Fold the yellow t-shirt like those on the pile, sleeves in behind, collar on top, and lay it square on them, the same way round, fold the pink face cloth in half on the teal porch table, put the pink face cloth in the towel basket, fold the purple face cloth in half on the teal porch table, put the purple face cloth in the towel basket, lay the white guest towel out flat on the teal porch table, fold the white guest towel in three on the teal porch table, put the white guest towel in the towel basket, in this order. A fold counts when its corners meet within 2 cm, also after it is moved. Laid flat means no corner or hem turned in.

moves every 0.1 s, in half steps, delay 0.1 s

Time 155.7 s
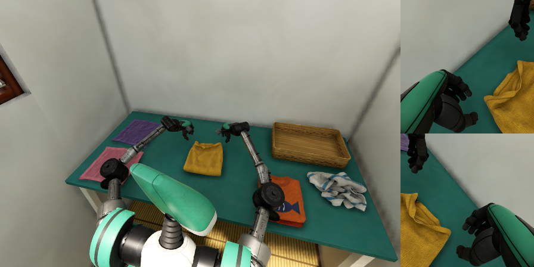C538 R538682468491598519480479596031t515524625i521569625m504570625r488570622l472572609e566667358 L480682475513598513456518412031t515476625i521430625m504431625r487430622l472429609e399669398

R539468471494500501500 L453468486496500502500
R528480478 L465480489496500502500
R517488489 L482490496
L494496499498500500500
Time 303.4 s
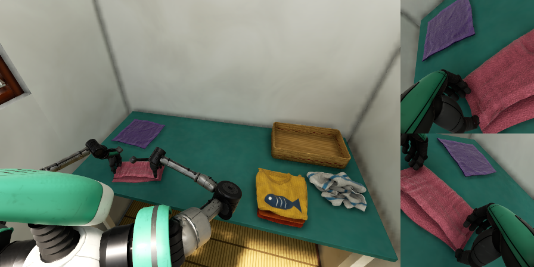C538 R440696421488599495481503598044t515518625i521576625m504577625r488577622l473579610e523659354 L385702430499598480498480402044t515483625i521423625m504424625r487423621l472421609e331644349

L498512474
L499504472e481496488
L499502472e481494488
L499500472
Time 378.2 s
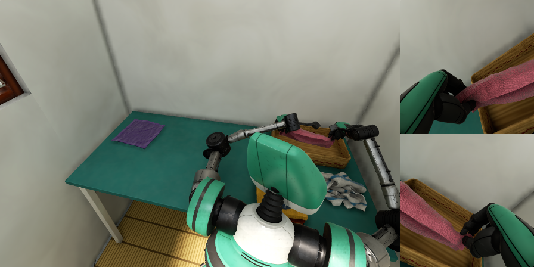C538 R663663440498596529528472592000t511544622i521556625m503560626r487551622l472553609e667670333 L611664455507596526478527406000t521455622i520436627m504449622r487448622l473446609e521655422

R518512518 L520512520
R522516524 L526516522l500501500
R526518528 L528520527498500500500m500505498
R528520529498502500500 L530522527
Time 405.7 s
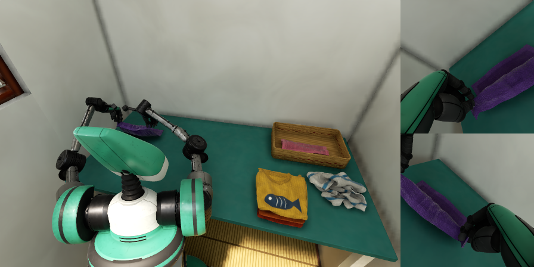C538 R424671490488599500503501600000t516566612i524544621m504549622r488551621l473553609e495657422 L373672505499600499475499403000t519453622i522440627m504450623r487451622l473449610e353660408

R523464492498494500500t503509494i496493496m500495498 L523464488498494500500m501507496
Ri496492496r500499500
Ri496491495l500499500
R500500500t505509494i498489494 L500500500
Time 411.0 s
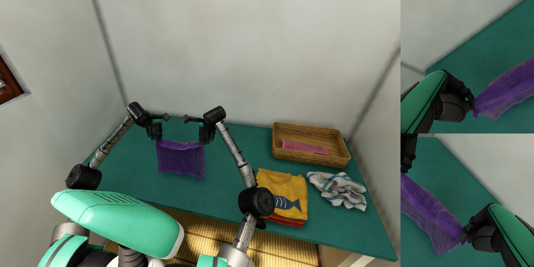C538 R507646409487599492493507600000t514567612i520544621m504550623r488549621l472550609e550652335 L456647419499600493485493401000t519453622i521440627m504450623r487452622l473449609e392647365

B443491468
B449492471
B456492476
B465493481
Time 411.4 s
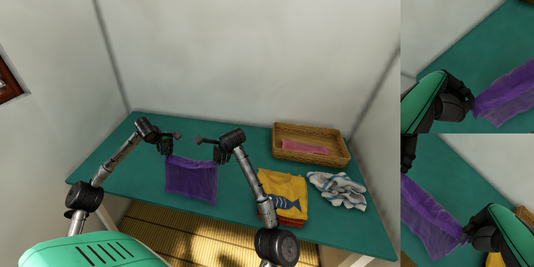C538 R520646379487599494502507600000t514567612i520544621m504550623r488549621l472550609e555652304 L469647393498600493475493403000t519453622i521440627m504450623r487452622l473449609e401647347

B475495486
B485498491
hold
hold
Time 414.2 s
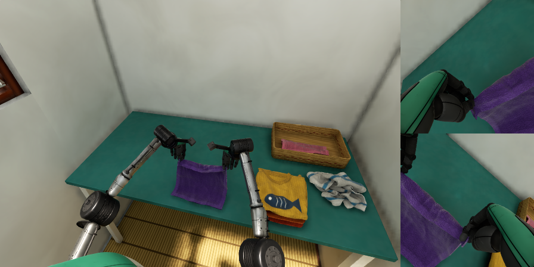C538 R528667399486599491503510599000t514567612i520544621m504550623r488549621l472550609e541652303 L478667414497599490475490404000t519453622i521440627m504450623r487452622l473449609e416652341

R511532535504500498500 L509534533506500499500
R507534533506500499500 L511534531
R507536529506500499500 L509538529504500498500
R510540525506500499500 L508540525506498499500
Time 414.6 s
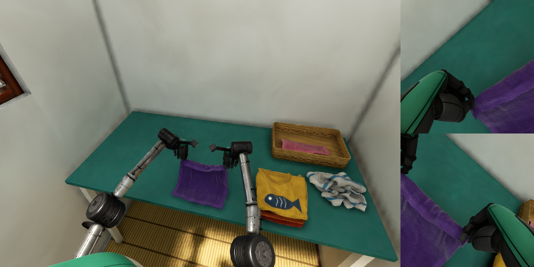C538 R530675406487599494502507600000t514567612i520544621m504550623r488548621l472550609e535652305 L480675421498600493474493404000t519453622i521440627m504450623r487452622l473449609e421654341

R506542521506502499500 L506542521506498499500
R505546516504502498500 L505544514506500499500
R502546504 L502546502
R497546492 L497546492e469528507
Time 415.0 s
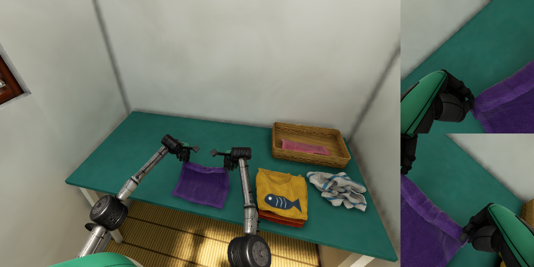C538 R530685409487599496503504600000t514567612i520544621m504550623r488548621l472550609e536658306 L481685424499600497475497403000t519453622i521440627m504450623r487452622l473449609e420659341

R494542479 L494542481
R493538471e550544476 L491538471498500500500
R489534463498500502500 L487532465496500500500
R488528461496500502500 L487526463496500502500
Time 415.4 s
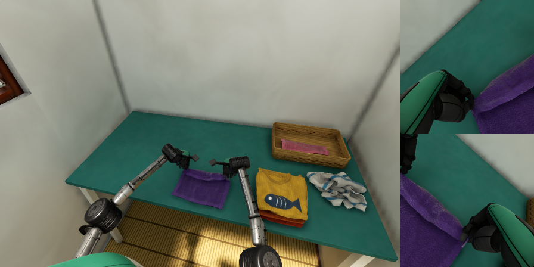C538 R529693404487599496503504600000t514567612i520544621m504550623r488548621l472550609e546668301 L479694419499600496475496403000t519453622i521440627m504450623r487452622l473449609e411666342

R488520461 L489520463496500502500
R491514465496498502500 L491514467
R492510473 L492508475
R493506483 L494506481498500500500
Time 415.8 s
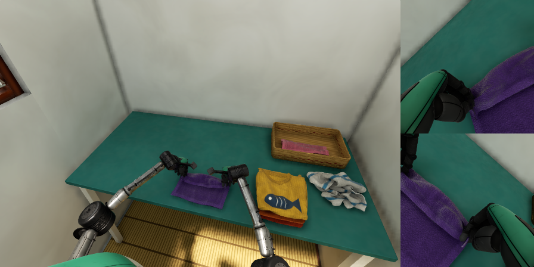C538 R527697397487599494503506600000t514567612i520544621m504550623r488548621l472550609e552673297 L477697412498600495475494403000t519453622i521440627m504450623r487452622l473449609e404670342

R497502492
hold
R500498498 L500498498
hold
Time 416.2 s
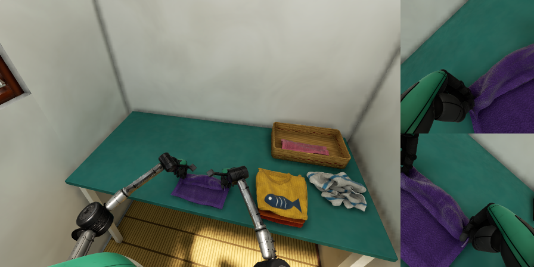C538 R526697396486599494503506600000t514567612i520544621m504550623r488548621l472550609e553674296 L477698411498600494475494403000t519453622i521440627m504450623r487452622l473449609e403670342

hold
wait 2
R498500496500502500500 L498500498
R497500492 L496500496500502500500
R493502485500502500500 L495502493500504500500
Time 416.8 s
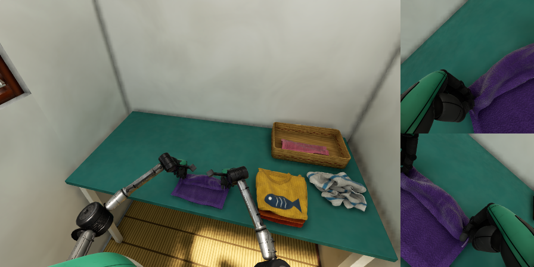C538 R526697395486599494504507600000t514567612i520544621m504550623r488548621l472550609e553674295 L476698410498600494474494404000t519453622i521440627m504450623r487452622l473449609e403671342

R492504479502504500500 L495502493502504500500
R490506475502506500500 L493504491502504500500
R488504473502506500500 L493504487502504498500
R486506473502506500500 L491504487502506498500i498530486
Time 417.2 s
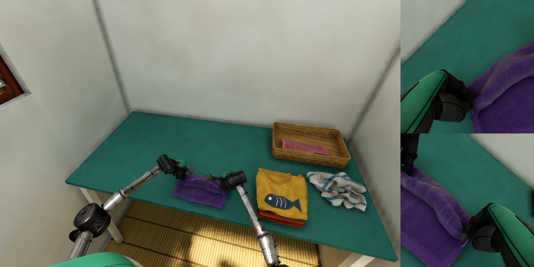C538 R524699389486599497508505600000t514567612i520544621m504550623r488548621l472550609e557677292 L475699408499600496471495404000t519453622i521440627m504450623r487452622l473449609e399672342

R488508473502506498500 L489506487502506500500
R486508473 L491508487502504500500
R486508473500502500500 L491508487
R486508475 L491508487500502500500
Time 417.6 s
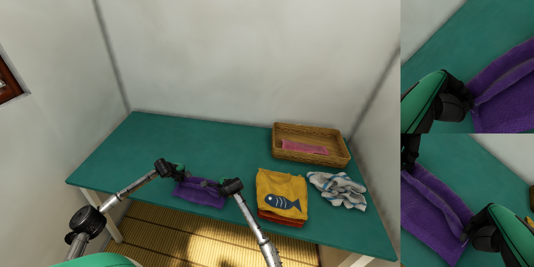C538 R521700385487599498510503599000t514567612i520544621m504550623r488548621l472550609e560680288 L473701406499600497469497405000t518453622i521440627m504450623r487452622l473449609e395674341

R488510475 L489510487
R488510479e513504487 L491510487
R490508481500500500500 L493508489e484502499
R491506485 L495506491e488498499
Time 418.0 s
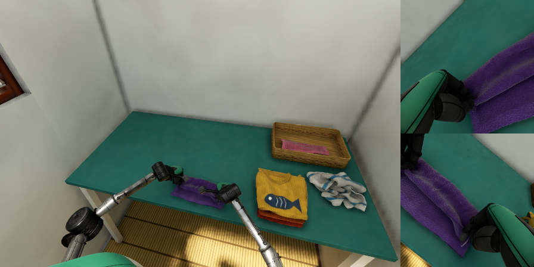C538 R519702380487599498510503599000t514567612i520544621m504550623r488548621l473550609e563682286 L471703403499600497468497405000t518453622i521440627m504450623r487452622l473449609e392675340

R495504491 L497504494
R496502496
R498502498
hold
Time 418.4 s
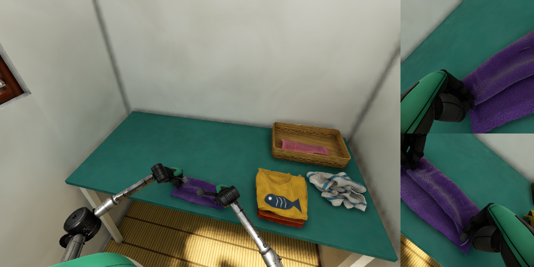C538 R518703379487599498510503599000t514567612i520544621m504550623r488548621l472550609e563682285 L471704402499600497468496405000t518453622i521440627m504450623r487452622l473449609e391675340

hold
R500496500 L498496500
R500492500 L498492500
R502488500 L500486498
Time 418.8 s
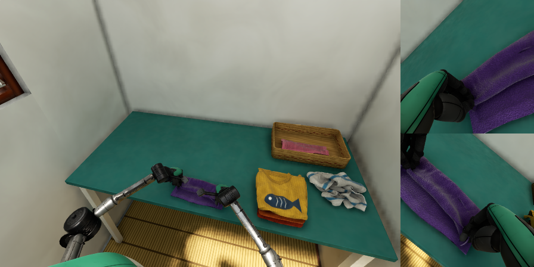C538 R518702379486599498510503599000t514567612i520544621m504550623r488548621l472550609e563682285 L471703402499600497468496405000t518453622i521440627m504450623r487452622l473449609e391675340

R502484498 L500482496
R502482496 L501480494
R502480496 L499478492
R501480492 L497480488
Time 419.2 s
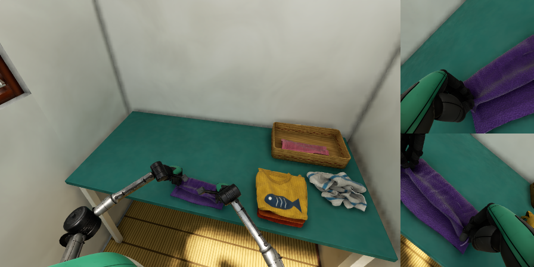C538 R519699378486599498510503599000t514567612i520544621m504550623r488548621l472550609e563681285 L471698401499600497468497405000t518453622i521440627m504450623r487452622l473449609e391674341

R497482488 L493484483
R495490484 L492490479
R496498482 L494498479
R495508486 L493508483
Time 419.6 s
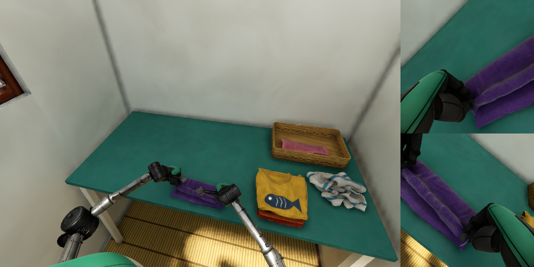C538 R518697375486599498510503599000t514567612i520544621m504550623r488548621l472550609e564680284 L469697397499600497468497405000t518453622i521440627m504450623r487452622l473449609e389674340

R497514492 L495514489
R500518500 L500518500
R503518506 L503518508
R503516512 L505516514
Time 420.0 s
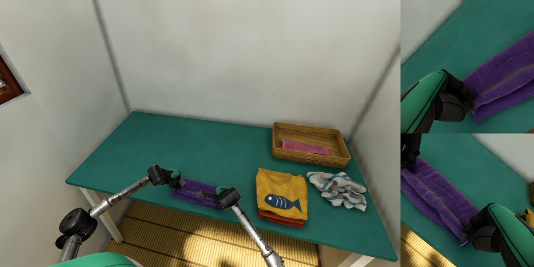C538 R518701375486599498510503599000t514567612i520544621m504550623r488548621l472550609e565682283 L469701397498600497468496405000t518453622i521440627m504450623r487452622l473449609e388675339

R501512514 L505514516
R501508514 L503512516
R501506510 L501508514
R501504508 L501506512
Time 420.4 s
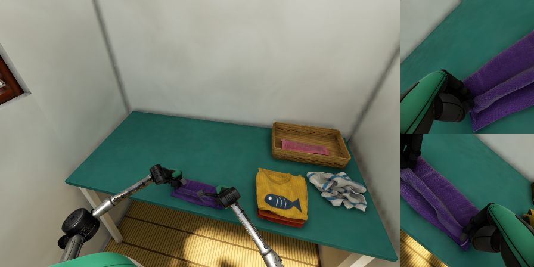C538 R518703378486599498510503599000t514567612i520544621m504550623r488548621l472550609e563683284 L470703401498600497468496405000t518453622i521440627m504450623r487452622l473449609e389676340

R501502506 L503504508
L502502504
hold
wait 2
R504500496 L495500493
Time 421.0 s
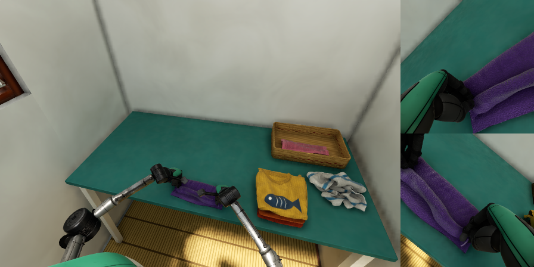C538 R519703379486599498510503599000t514567612i520544621m504550623r488548621l472550609e563683285 L470704402499600497468496405000t518453622i521440627m504450623r487452622l473449609e390676340

R509502495 L491502489
R507500495 L493502491
R502498498
hold
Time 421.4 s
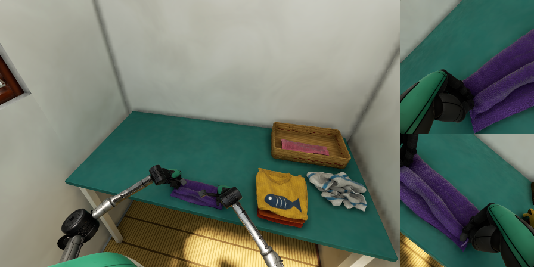C538 R520703378487599498510503599000t514567612i520544621m504550623r488548621l472550609e564683284 L469704400499600497468497405000t518453622i521440627m504450623r487452622l473449609e388677339

R500500500
Rt505509494m501494497
R500500496t504500500i499496498m501498499r500503501l500503500 L498498496t501478487i499523490m501503498r500497500l499497500
R499498494t502484508i500505502m501502501r500506500l500505500 L497500494t498495498i500513496m500498501r500494500l500495500
